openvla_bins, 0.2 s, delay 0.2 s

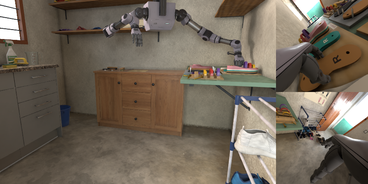R 5 -378 1464, 0 98 22, 22 21 -95, 96, tips 15 -12 123, 26 105 124, 5 106 125, -16 106 122, -40 102 103. L 941 -220 1741, 0 98 21, 25 -20 95, 63, tips 15 -6 124, 24 -83 125, 5 -86 125, -11 -40 64, -27 -37 58. Base. Camera 1049, 0 -98 -22

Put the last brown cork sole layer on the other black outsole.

128 128 128 128 128 128 255 128 128 128 128 128 128 128 128 128 128 128 128 128 128 128 124 102 120 128 128 128 126 128 128 128 128 128 128 128 128 128 128 128 127 128 128 127 128 128 128
